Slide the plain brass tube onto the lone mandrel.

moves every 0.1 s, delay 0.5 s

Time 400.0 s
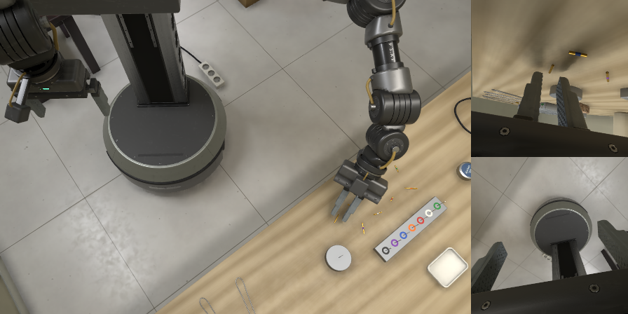C567 R423666342500600500400500497110e374569383 L561737309463571440585499447018e573663408

L500501500500500500482
hold
hold
hold
hold
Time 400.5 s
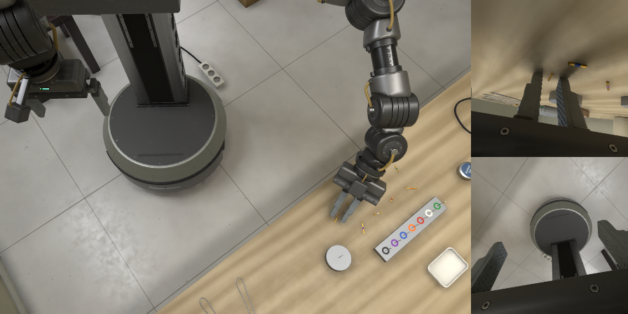C567 R423666342500600500400500497110e374569383 L561740309462571440585500447019e572664407

hold
hold
L499498500
L499494500
L500486500
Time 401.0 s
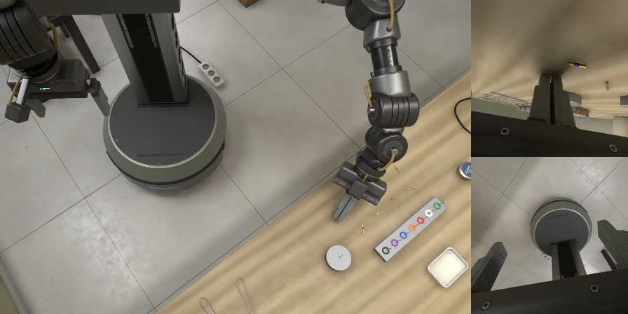C567 R423666342500600500400500497110e374569383 L561740309462570440585500447002e572664407

L500481500
L500485500
hold
hold
hold
L501494499500494499500
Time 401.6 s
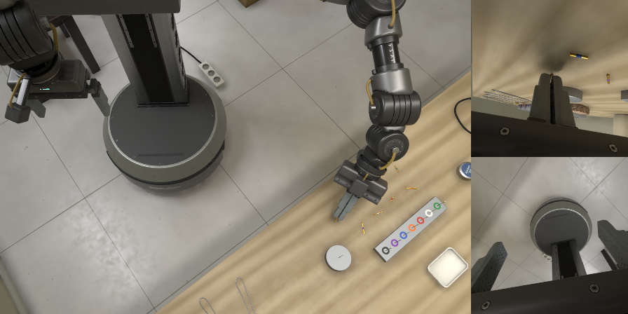C567 R423666342500600500400500497110e374569383 L561735309462571440585500447002e573662408

L503487497500489498500
L508477494500484498500
L513472488500481498500
L521473480500479498500
L527478474500479497500
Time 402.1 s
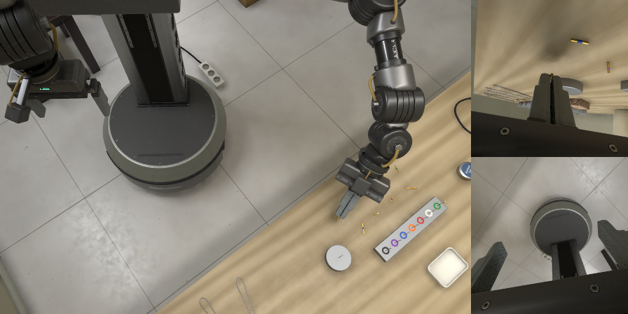C567 R423666341500600500400500497110e374569383 L561734309462571440585501447002e573661409

L528487474500479497500
L524494477499479497500
L517499485499482498500
L512500490500485500500
L506500496499483508500
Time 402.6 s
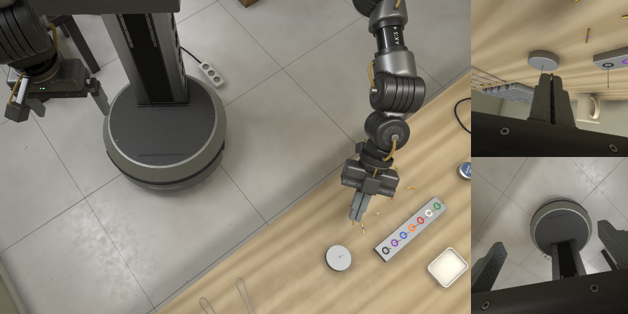C567 R423666342500600500400500497110e374569383 L569722301487572432598497479002e574657410

L502500498498477518500
L500500500497469529500e499503500
L499500500496464536500
L500500500495461539500
L500501501495460539500
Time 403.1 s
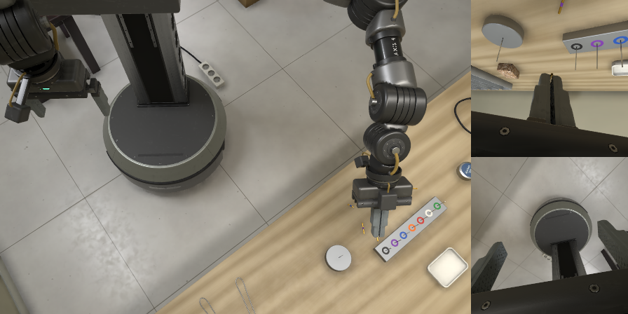C567 R423666342500600500400500497110e374569383 L577720294508571431599499510002e572659403

L500500500495460539500
L499499500495460539500
L499499500495460539500
L500500500496460539500e499505500
L500500500496460539500
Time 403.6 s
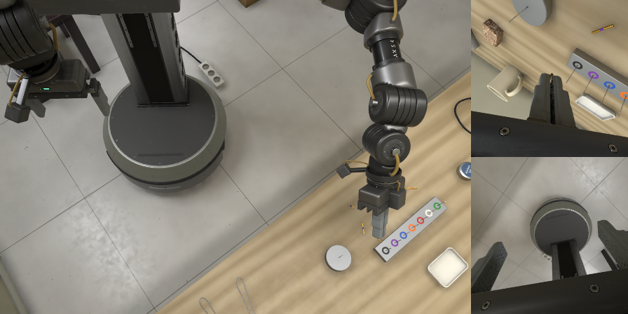C567 R423666342500600500400500497110e374568383 L578720294508572431559552561002e571662404

L500499500495459540500
L499500500495459540500
L499500500495460539500
L500500500495460539500
L500500501495462538500
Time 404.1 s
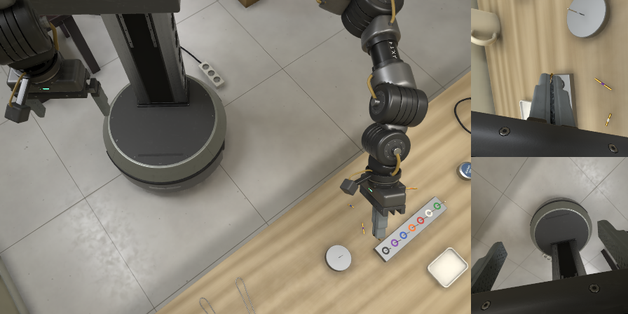C567 R423666342500600500400500497110e374569383 L578720294508571431467568566002e571665404

L500500500496467533500
L500499500497474525500
L500499500499486514500
L500500500499495505500
L500500500500499501500
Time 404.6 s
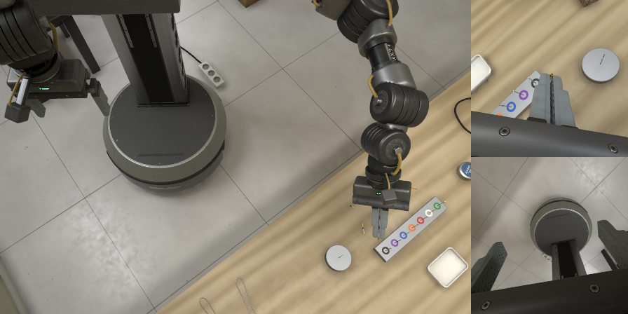C567 R423666342500600500400500497110e374569383 L577720294508571430404524513002e569671405

hold
hold
L499500500
hold
hold
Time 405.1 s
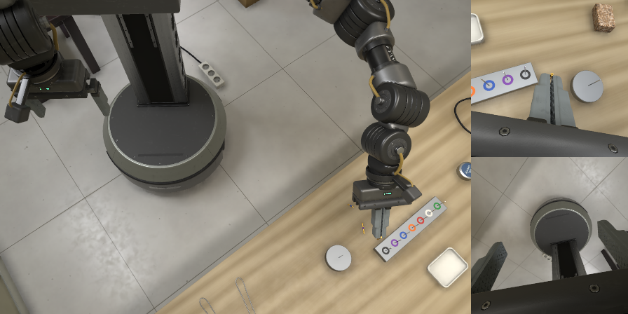C567 R423666342500600500400500497110e374569383 L577720294508571430401500488002e569673404

L499500500
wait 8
L500499501
hold
hold
L500500500
hold
hold
L496499498
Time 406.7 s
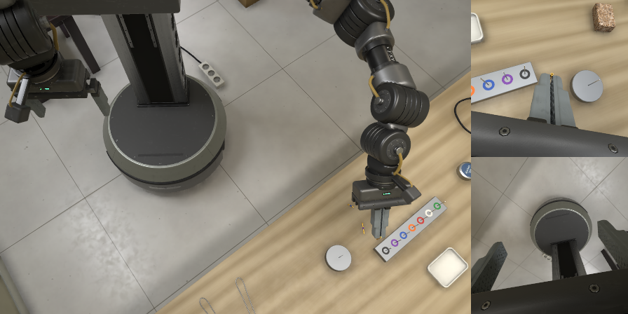C567 R423666342500600500400500497110e374569383 L577720294508571430401500488002e569673404

L492499497
L486499494
L482499492
L476499490
L474499490
L472499489
L474500489
L479504491
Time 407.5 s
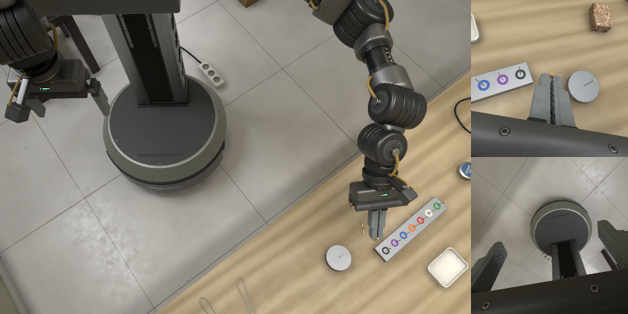C567 R423666342500600500400500497110e374569383 L574720292508571430401500488002e567674402

L487507495e496503495
L493508498e498502498
L498506499e499501500
hold
L500501500
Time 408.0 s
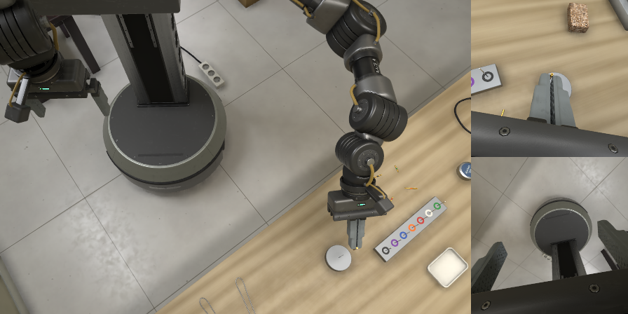C567 R423666342500600500400500497110e374569383 L561720287508571430401500488002e563677397

hold
hold
hold
hold
hold
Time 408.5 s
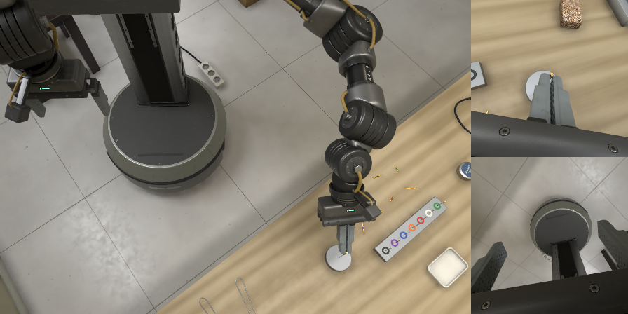C567 R423666342500600500400500497110e374569383 L558723286508571430401500488002e563677396

L500501500
hold
L500502500
L500502500
L500503501
L500503501
hold
L500501500
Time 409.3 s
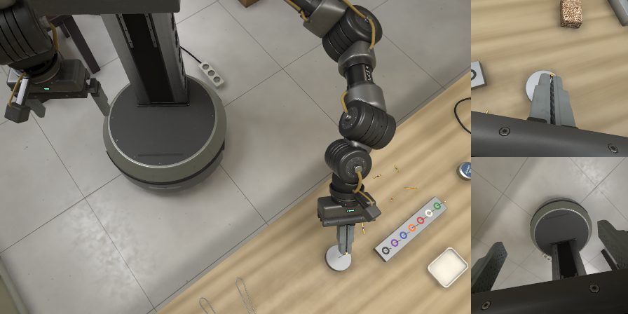C567 R423666342500600500400500497110e374569383 L558723286508571430401500488002e563678396

hold
hold
L500501500
L500504500
L500508500
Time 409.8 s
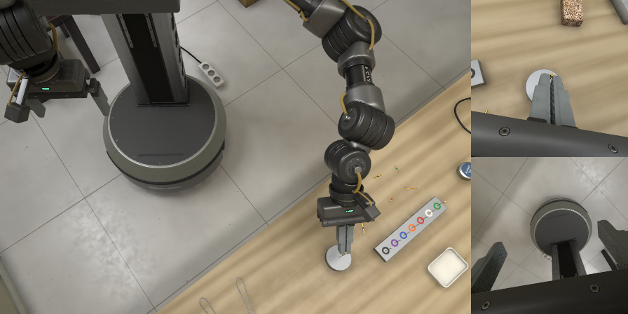C567 R423666342500600500400500497110e374569383 L559725286508571430401500488002e563678396

L500511500
L500513500
L500514500
L499514500
L499511500
L500507500
L500504500
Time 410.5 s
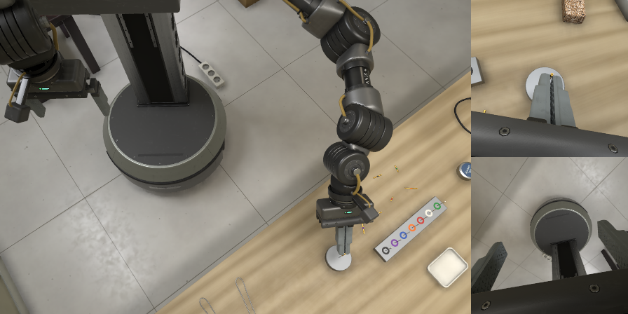C567 R423666342500600500400500497110e374569383 L559728286508571430401500488002e562680397

hold
hold
hold
L500500501500500500516
hold
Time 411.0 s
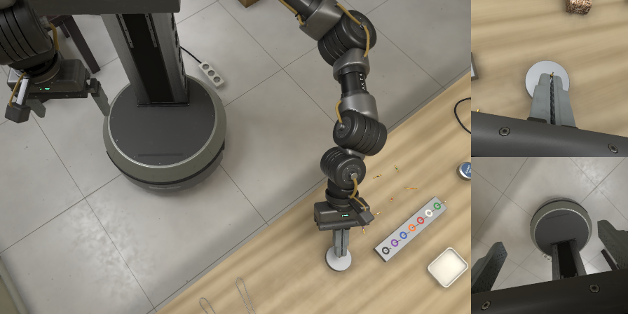C567 R423666342500600500400500497110e374569383 L559734286508571430401500488002e561682397

hold
L500499500
L500497502500500500527
L499494505
L498488510
L498480515
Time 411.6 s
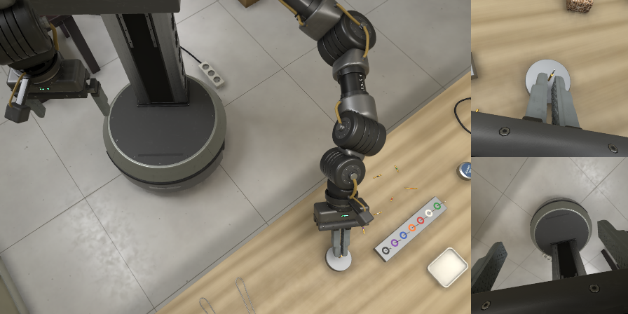C567 R423666342500600500400500497110e374569383 L558734286508571430401500488015e561682397

L498472519
L498467520
L498467517
L498471513500500500500
L498478509
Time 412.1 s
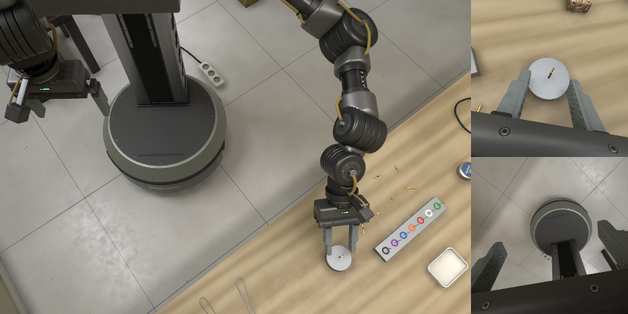C567 R423666341500600500400500497110e374569383 L558731289508571430401500488045e564680400

L499484505
L500492502
L500497501
hold
hold
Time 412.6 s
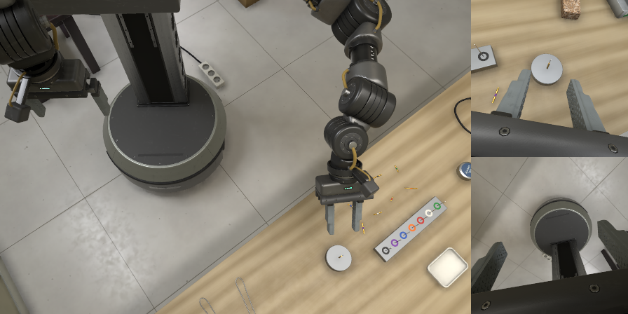C567 R423666342500600500400500497110e374569383 L557717297509571430401500488045e568674405

hold
hold
hold
hold
hold
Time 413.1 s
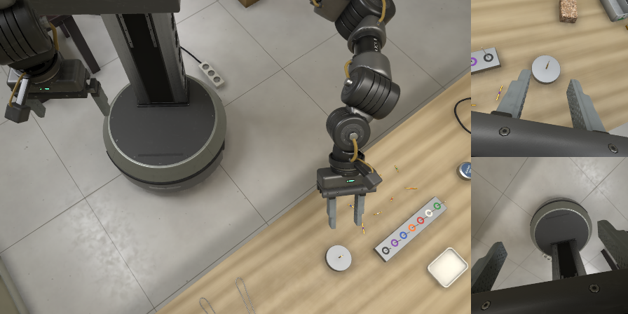C567 R423666342500600500400500497110e374569383 L557713298508571430401500488045e569672406

hold
hold
hold
hold
hold
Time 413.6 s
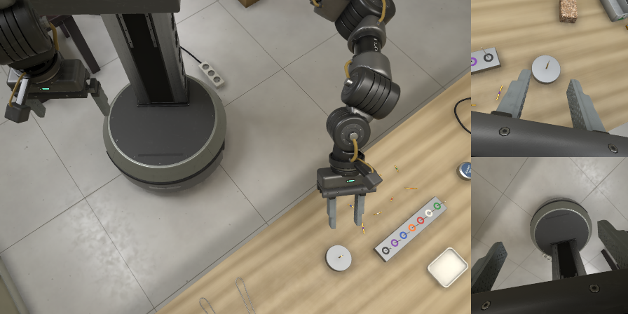C567 R423666342500600500400500497110e374569383 L557713298508571430401500488045e569672406

hold
